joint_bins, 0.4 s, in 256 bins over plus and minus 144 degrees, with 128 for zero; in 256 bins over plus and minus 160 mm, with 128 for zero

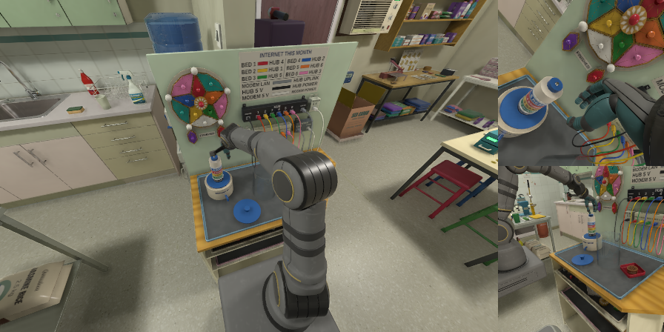R joints 15 18 25 95 -29 27 23, 593 49 289, 12 -7 -99, 99 5 11, 28, tips 13 19 104, 18 59 106, 4 59 105. Torso joints 570. Base. Head -18 44. Camera 18 133 767, 68 -22 -69, -31 -95 0

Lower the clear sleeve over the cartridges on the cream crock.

116 125 117 134 108 131 159 68 128 131 127 128 124 127 128 126 128 128 128 128 128 128 128
